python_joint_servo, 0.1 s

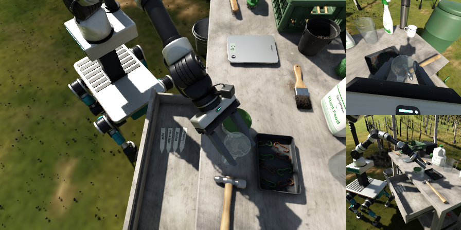R joints -18 48 -27 70 57 20 137, 844 56 1054, 77 7 -63, 10 -100 0, 70. Torso joints 190. Camera 892 -183 1638, -40 25 -88, 61 79 -6
arm.servo_j([-0.318, 0.845, -0.465, 1.223, 0.992, 0.347, 2.390])
arm.gripper.move(0.070)
torso.move(0.190)

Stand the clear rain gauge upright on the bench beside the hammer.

arm.servo_j([-0.349, 0.933, -0.485, 1.143, 0.990, 0.333, 2.454])
arm.gripper.move(0.067)
